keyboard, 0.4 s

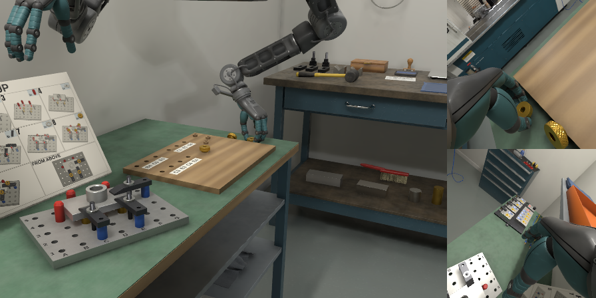R -317 101 850, 0 100 0, -38 0 -93, 96, tips 15 -12 123, 21 106 124, 4 106 125, -13 107 122. L 101 456 1454, 1 100 1, -74 0 67, 26, tips 15 -25 124, 24 -66 125, 6 -65 125, -10 -40 65. Base. Camera 471, 0 32 95, 100 -1 0

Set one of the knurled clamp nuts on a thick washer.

L> a7 r37 s8 e2 x15 thumb 0 1 0 index 0 1 0 middle 0 2 -1 ring 0 0 -2
